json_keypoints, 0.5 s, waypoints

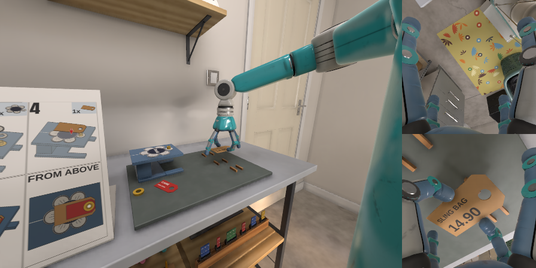R 435 -489 885, 0 0 -100, -96 26 0, 44, tips 0 -30 112, 77 0 121, 0 27 111, -76 0 122. L 335 278 1127, 0 -1 -100, 0 -100 1, 126, tips 0 73 123, 73 0 123, 0 -73 123, -73 0 123. Base. Head -46 13. Camera 142 -67 1060, 68 -70 -22, -71 -70 0
{"right": {"points": [435.0, -489.1, 1004.7, 465.6, -497.2, 884.6, 404.0, -480.3, 884.7], "thumb": [0.0, -30.3, 111.8], "index": [76.6, 0.0, 121.5], "middle": [0.0, 27.0, 111.2], "ring": [-76.0, 0.0, 122.0]}, "left": {"points": [335.3, 278.9, 1246.6, 335.3, 205.0, 1127.1, 335.2, 351.1, 1126.1], "thumb": [0.0, 72.7, 123.1], "index": [72.8, 0.0, 123.1], "middle": [0.0, -72.8, 123.1], "ring": [-72.8, 0.0, 123.1]}, "base": [0.0, 0.0, 0.000], "head": [-0.796, 0.225]}

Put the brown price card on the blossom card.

{"right": {"points": [460.4, -435.1, 1036.2, 485.1, -436.6, 916.3, 437.9, -423.2, 916.4], "thumb": [0.0, -23.8, 108.9], "index": [75.6, 0.0, 122.3], "middle": [0.0, 17.9, 107.1], "ring": [-76.2, 0.0, 121.8]}, "left": {"points": [335.4, 279.0, 1246.6, 335.3, 205.1, 1127.1, 335.3, 351.2, 1126.1]}}
